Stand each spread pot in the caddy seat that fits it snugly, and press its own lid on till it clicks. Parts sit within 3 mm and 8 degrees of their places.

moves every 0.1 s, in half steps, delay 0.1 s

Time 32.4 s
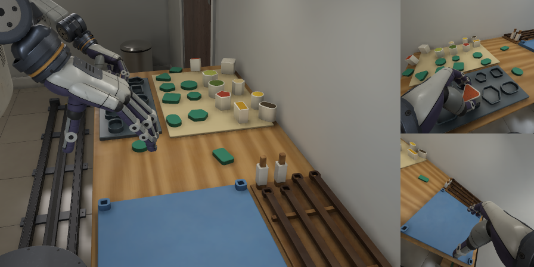C530 R468576375500600500598500521096t515488623i521606624m504606625r487607622l472604602e376536324 L434625537512584447402501480035t516478624i524427625m504429625r490457556l478458551e337556597

hold
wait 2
L500500500508500502500
L500500498515498505500
L502500498519498506500
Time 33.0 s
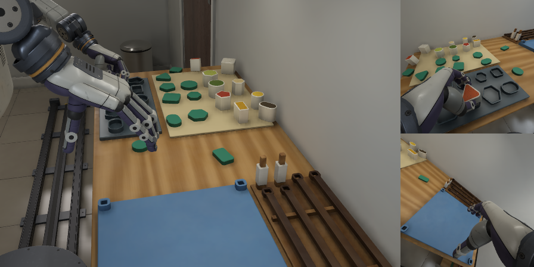C530 R468576375500600500598500521096t515488623i521606624m504606625r487607622l472604602e376536324 L434625538512585448402501480035t516478624i524427625m504429625r490457556l478458551e337556597

L502500498519498506500
L500500498519498506500
L502502498517498506500
L502512498511498504500
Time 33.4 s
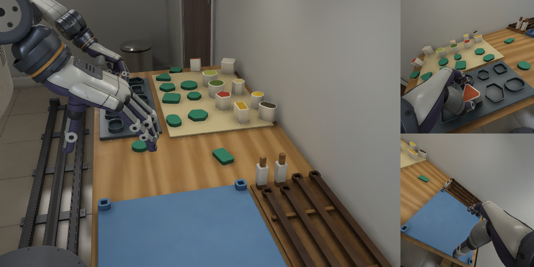C530 R468576375500600500598500521096t515488623i521606624m504606625r487607622l472604602e376536324 L434625538508591460402499478035t516478624i524427625m504429625r490457556l478458551e341558598

L500522500
L498526500502500500500
L498522500
L498518500
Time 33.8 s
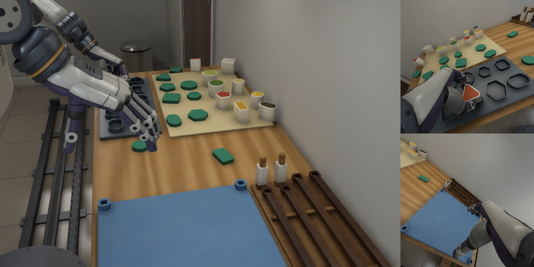C530 R468576375500600500598500521096t515488623i521606624m504606625r487607622l472604602e376536324 L434629538507593465403499477035t516479624i524427625m504429625r490457556l478458551e344560599

L500516500
hold
L500506500
hold
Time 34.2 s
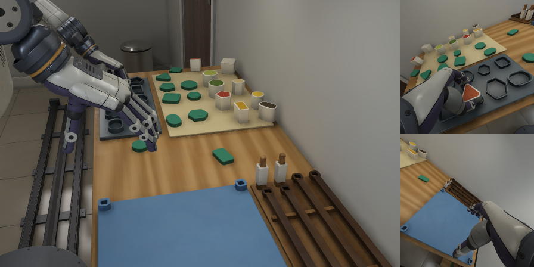C530 R468576375500600500598500521096t515488623i521606624m504606625r487607622l472604602e376536324 L434631538507593465403499478035t517478624i525427625m504429625r490457556l478458551e345561599

hold
Lt501471491i497517496m501514495
Lt500490498i499506499m501505498
Lt500501500i500499500m500499500
Lt500503500i500497500m500497500
Lt500505500i500495500m499494500
Lt499508500i499492500m501490501r500502504l501502504
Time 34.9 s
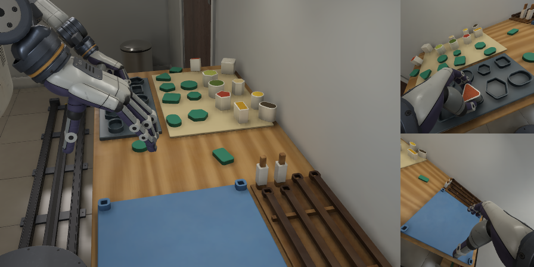C530 R468576375500600500598500521096t515488623i521606624m504606625r487607622l472604602e376536324 L434632538507593465403499478041t517481624i525424626m504427625r490457556l478458551e345561599

Lt499506501i499495500m501494501r500501504l500501503
Lt499503500i499499500m502497500r500502507l501502506
L500498500t499500500l500501503
L500488500t499499500m501500500r500501505l500500503
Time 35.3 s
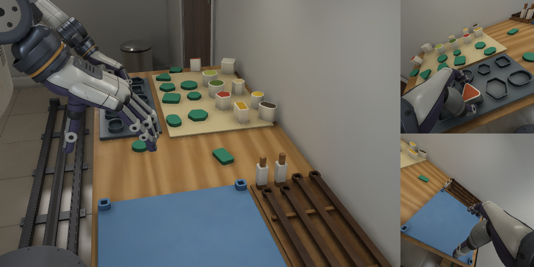C530 R468576375500600500598500521096t515488623i521606624m504606625r487607622l472604602e376536324 L434632538507593465403499478053t516487624i524419626m506420625r490459562l478460556e345561599

L502474500r500500502l500500502
L510456508t500499500r500500502
L521446517t500506500i500494500m500494500
L533458526498494500500m500493500l501500501
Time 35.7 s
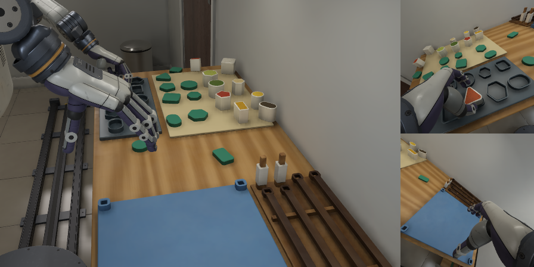C530 R468576375500600500598500521096t515488623i521606624m504606625r487607622l472604602e376536324 L435626539507593465403499478052t515487624i524420626m506420625r490460565l478460558e344560599

L544478532498488498500
L559494541497478497500i500498500
L573496552497468495500
L585498561495464495500
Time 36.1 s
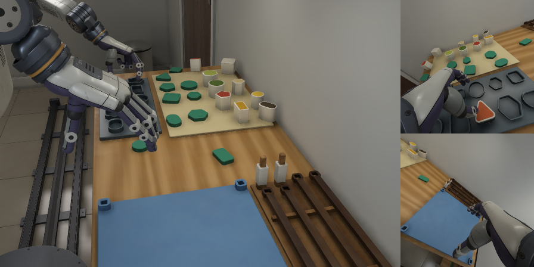C530 R468576375500600500598500521096t515488623i521606624m504606625r487607622l472604602e376536324 L447621547513593464407500464064t515493624i524414626m506413625r490460566l479460559e348561600

L590500566495466493500
L592500567495468495500e558516504
L592500569497468495500
L592500567497468495500
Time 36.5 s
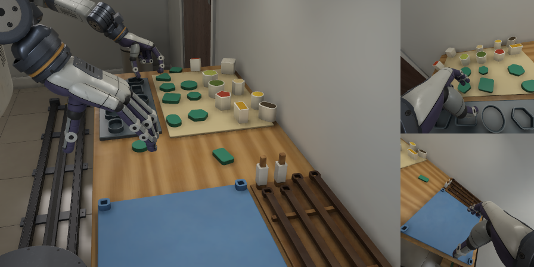C530 R468576375500600500598500521096t515488623i521606624m504606625r487607622l472604602e376536324 L463621559523591465416501447065t515493624i524414626m506413625r490460566l479460559e356564601

L592502567497468495500
L590502566497468495500
L592500567497468493500
L592502567497468493500e572516487
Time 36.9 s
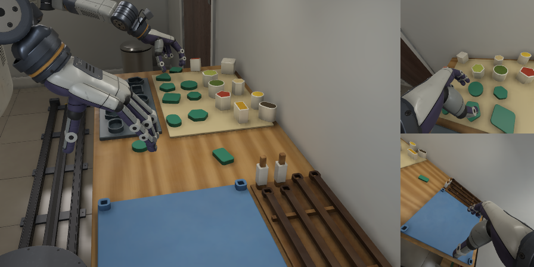C530 R468576375500600500598500521096t515488623i521606624m504606625r487607622l472604602e376536324 L482621572533589469429502430065t515493624i524414626m506413625r490460566l479460559e369568600

L593500565497468495500e575514483
L592500567497468495500e576516479
L591502564497468495500e579516474
L592502567497468493500
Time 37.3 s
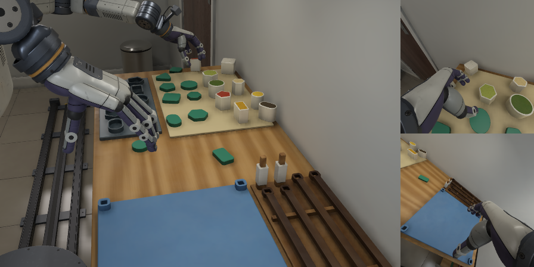C530 R468576375500600500598500521096t515488623i521606624m504606625r487607622l472604602e376536324 L500621586542587474446501416065t515493624i524414626m506413625r490460566l479460559e384571597

L593504565497468493500
L591508564497468495500
L586510559497470495500
L570510548499476496500
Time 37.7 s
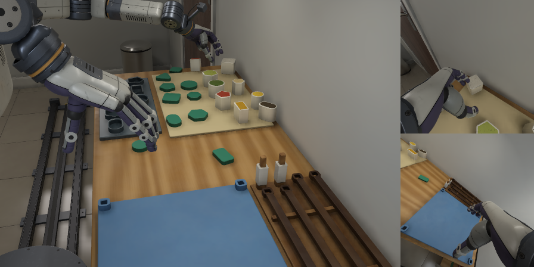C530 R468576375500600500598500521096t515488623i521606624m504606625r487607622l472604602e376536324 L521622601550585483467500405065t515493624i524414626m506413625r490460566l479460559e405576587

L552508536501482496500
L532506523500488498500
L517502514
L507502508
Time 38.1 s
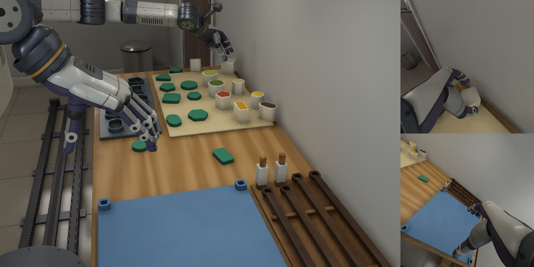C530 R468576375500600500598500521096t515488623i521606624m504606625r487607622l472604602e376536324 L528624606553584486476500403065t515493624i524414626m506413625r490460566l479460559e413577581

hold
hold
L500500500500498500500
hold
hold
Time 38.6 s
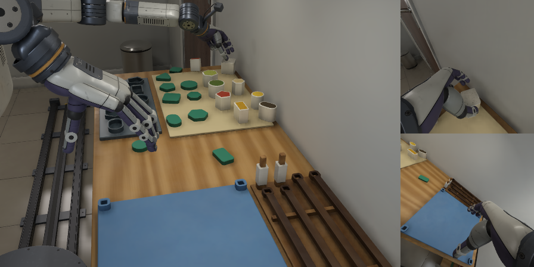C530 R468576375500600500598500521096t515488623i521606624m504606625r487607622l472604602e376536324 L529624607553584487477500403065t515493624i524414626m506413625r490460566l479460559e415577580

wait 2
L500512498e500496500
L500522498
L500534500502502500500
L502536498t500495500i500504500m500505500
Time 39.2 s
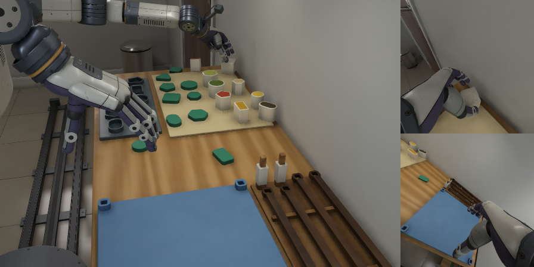C530 R468576375500600500598500521096t515488623i521606624m504606625r487607622l472604602e376536324 L529626606553584487477500403065t515493624i524414626m506413625r490460566l479460559e415577579

L500532500
L500520498t500496500i500504500
Lt500493500i500502500m500503500
Lt500501500i500500499m500501500
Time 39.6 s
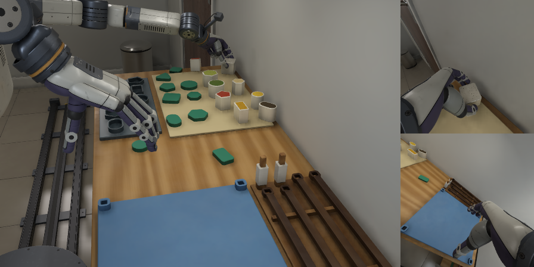C530 R468576375500600500598500521096t515488623i521606624m504606625r487607622l472604602e376536324 L529632606553584487476501403056t515489624i524417626m506418625r490460566l479460559e415579578

Lt500501500i500501500
Lm500499500
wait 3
Li500499500
L500500502
hold
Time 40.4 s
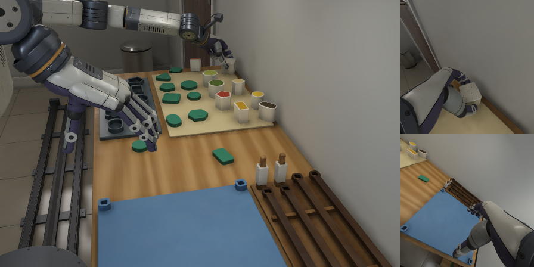C530 R468576375500600500598500521096t515488623i521606624m504606625r487607622l472604602e376536324 L529632606553584487476501403055t515488624i524418626m506418625r490460566l479460559e415579578

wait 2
Lt500495500i500505500m500505500
hold
Lt500495500i500505500m500505500
Lt500501500i500506500m500505500
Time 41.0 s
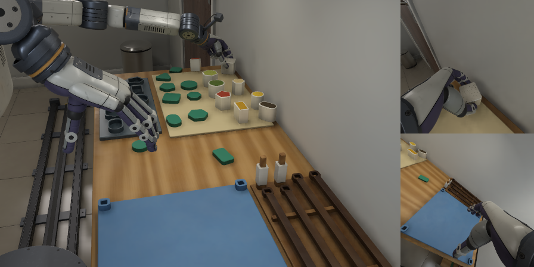C530 R468576375500600500598500521096t515488623i521606624m504606625r487607622l472604602e376536324 L529632607553584487476501403049t515485624i524422626m506422625r490460566l479460559e415579578

Lt500493499i500504499m500504499
Lt502475495i499511498m500511497r500500498l500500498
Lt504459488i498517496m500516494r500500497
Lt504457485i498520495m499519493l500500497
L500492500t504457485i498522495m499521493r500500497
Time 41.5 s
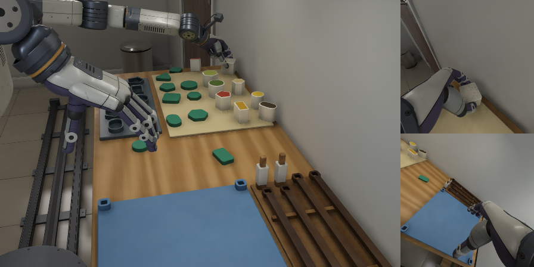C530 R468576375500600500598500521096t515488623i521606624m504606625r487607622l472604602e376536324 L529632607553584487476501403044t515483624i524424625m506424625r490460563l479460557e415579578

L500480500r500500497l501499498
L493464496r500500497l501499498
L476452489500504500500r500500497l500499498
L454454478500512500500
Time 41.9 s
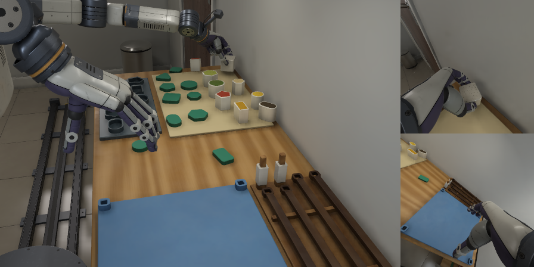C530 R468576375500600500598500521096t515488623i521606624m504606625r487607622l472604602e376536324 L528628606553584487476501403044t515483624i524424625m506424625r490460560l479459554e415578579

L429468469500524500500r500499497l500500498
L409486458500532500500e392484565
L399494454498536500500l500499498e385480559
L394500449498536500500r499499499e387478550
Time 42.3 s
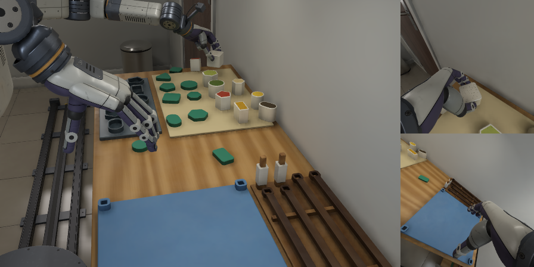C530 R468576375500600500598500521096t515488623i521606624m504606625r487607622l472604602e376536324 L511622598550584478458501409044t515483624i524424625m506424625r490459557l479459552e394574593

L392500448498536500500
L394500449500536502500
L394500449500536502500i498522494r500499499
L394500449500536500500
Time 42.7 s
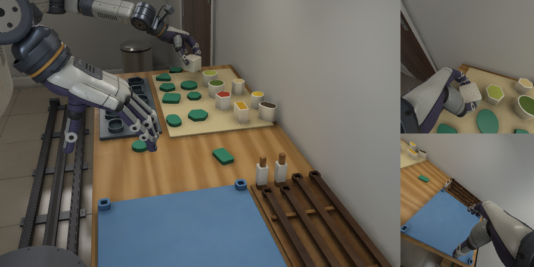C530 R468576375500600500598500521096t515488623i521606624m504606625r487607622l472604602e376536324 L492622588544584468440501420044t515483624i524424625m506424625r490458557l478458551e378571598

L394500449498536500500
L394498449498536502500
L394500449498536502500
L394500449498536500500
